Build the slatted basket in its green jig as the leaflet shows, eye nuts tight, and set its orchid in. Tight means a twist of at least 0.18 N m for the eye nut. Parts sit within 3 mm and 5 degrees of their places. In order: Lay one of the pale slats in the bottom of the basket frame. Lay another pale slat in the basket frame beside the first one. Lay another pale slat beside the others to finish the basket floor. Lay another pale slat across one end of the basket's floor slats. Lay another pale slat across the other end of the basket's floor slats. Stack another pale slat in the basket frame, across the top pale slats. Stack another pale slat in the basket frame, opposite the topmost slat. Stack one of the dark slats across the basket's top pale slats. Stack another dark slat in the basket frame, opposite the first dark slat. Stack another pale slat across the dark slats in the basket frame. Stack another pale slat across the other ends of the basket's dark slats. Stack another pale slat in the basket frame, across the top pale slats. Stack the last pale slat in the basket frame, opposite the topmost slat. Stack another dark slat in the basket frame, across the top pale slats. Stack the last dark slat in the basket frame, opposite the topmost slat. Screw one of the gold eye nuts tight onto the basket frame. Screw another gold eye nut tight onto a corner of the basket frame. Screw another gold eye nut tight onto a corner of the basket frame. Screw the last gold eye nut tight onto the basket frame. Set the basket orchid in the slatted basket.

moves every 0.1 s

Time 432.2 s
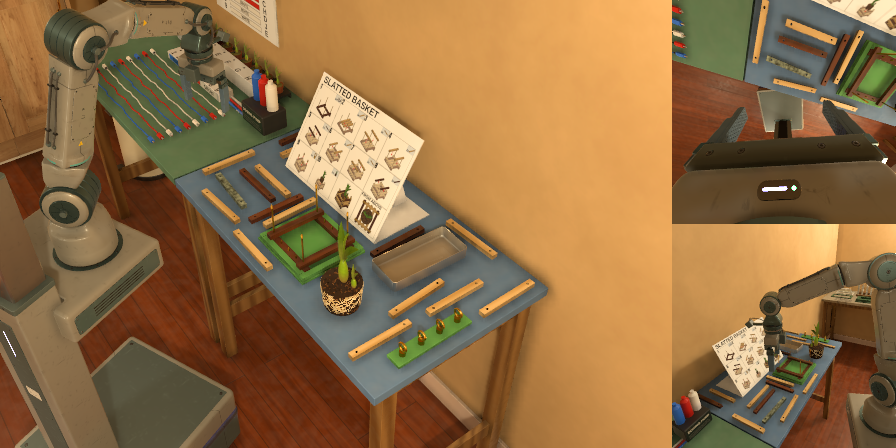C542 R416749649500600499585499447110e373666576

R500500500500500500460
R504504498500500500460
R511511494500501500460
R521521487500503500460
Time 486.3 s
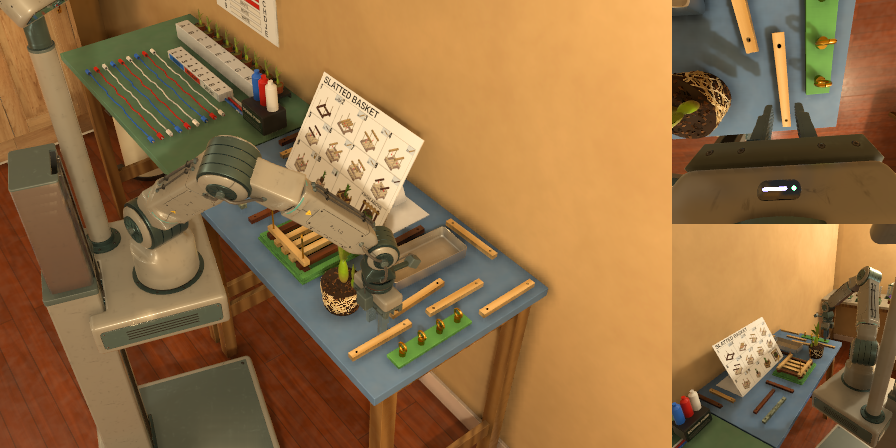C542 R521805513500600500557500418030e454691505

hold
hold
R500512499e504507495
R499524499e509513493
R499533499e514517493
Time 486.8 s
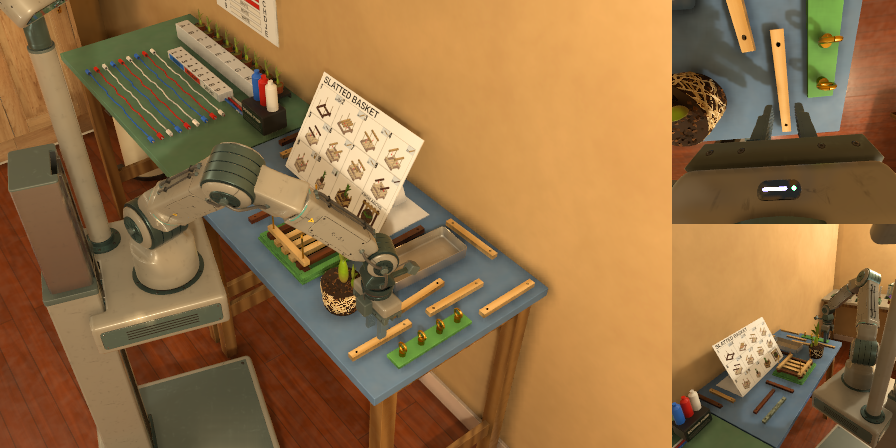C542 R521811512500600500557500418030e455694503

R500531500
R500525501
R500517501
R500508500
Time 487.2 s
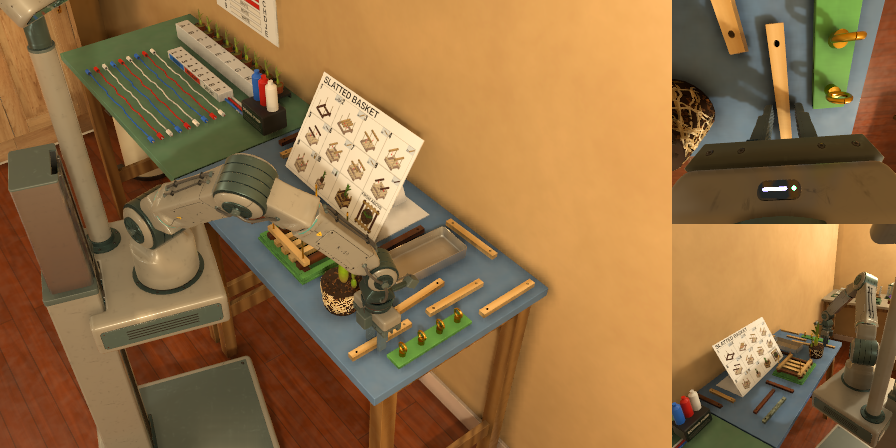C542 R521821512500600500557500418030e460699502

hold
hold
R500500500500500500470
hold
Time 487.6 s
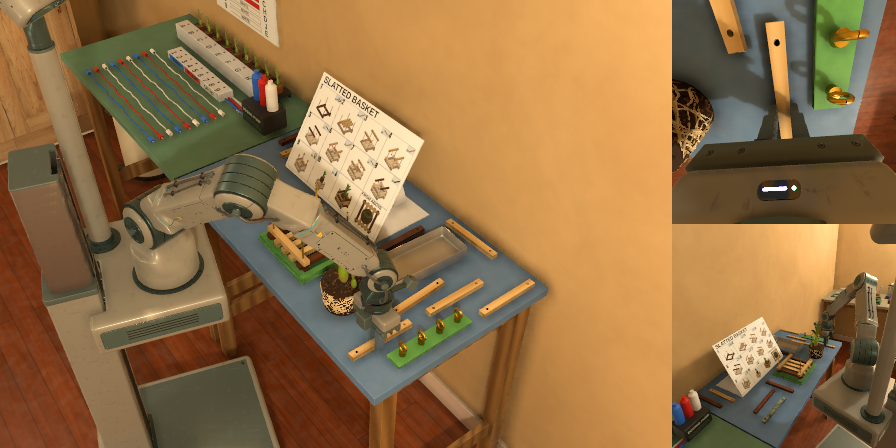C542 R521821512500600500557500418017e461700502

hold
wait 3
R500489500
R500476501
R500458501
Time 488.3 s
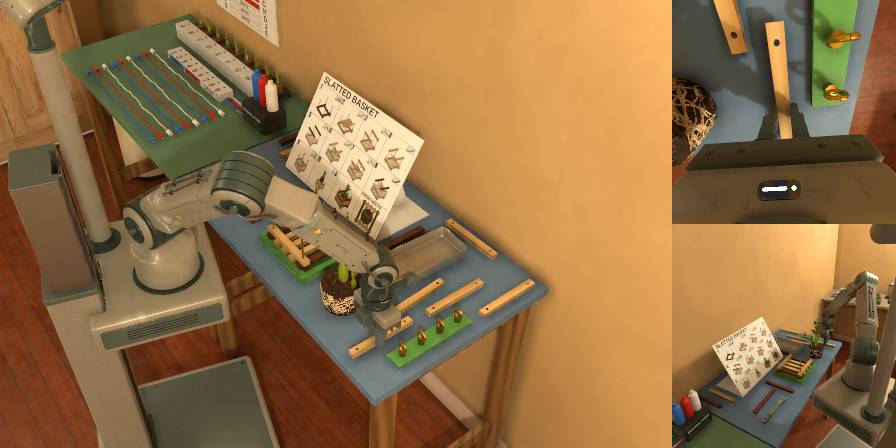C542 R521817512500600500557500418017e459697503

R499446501
R499438503e470471509
R497436507
R495436510
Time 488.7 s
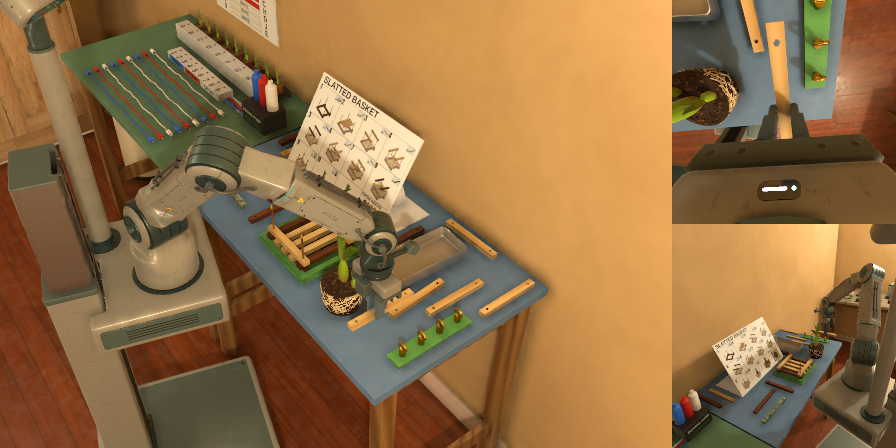C542 R520793514500600500557500418017e447686507

R494436514
R491438519500499500500
R489441524
R486445531e472478527
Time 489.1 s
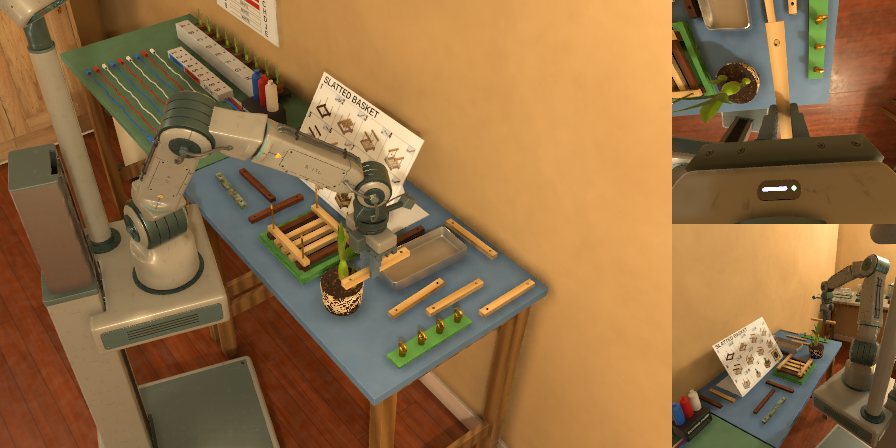C542 R516768521500600499558499418017e436675517

R484450537
R480459544
R477468551
R475481556
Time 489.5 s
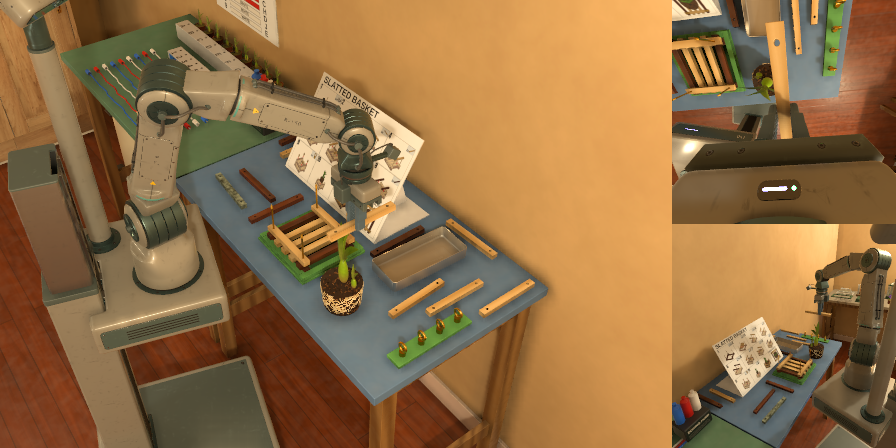C542 R508751539500600499558499419017e424667531

R474495558
R474510557
R475522554
R478534549
